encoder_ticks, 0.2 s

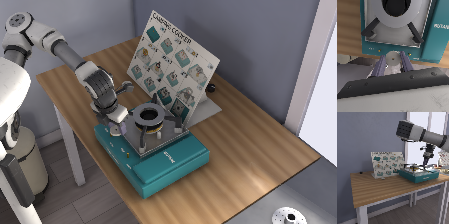R joints -26 106 80 140 84 87 77, 491 -231 159, 21 -4 -98, -22 -98 0, 40. Torso joints 597. Base. Camera -259 -730 1089, 66 28 -70, 39 -92 -1
1755,3251,2954,3642,3003,3042,2925,40,597,0,0,2048

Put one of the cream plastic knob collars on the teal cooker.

1849,3251,2997,3634,3035,3021,2875,30,598,0,0,2048
